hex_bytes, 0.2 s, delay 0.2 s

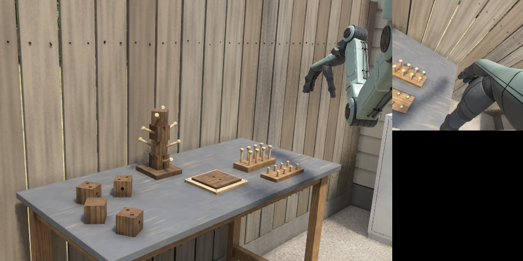R 518 241 1714, 0 100 0, -57 0 82, 115, tips 19 -13 148, 27 125 149, 5 126 150, -16 126 145. Camera 569, 1 24 97, 100 -4 0

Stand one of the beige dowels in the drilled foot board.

8008008008008008001878008008007CD80080080662A78080067A7D3
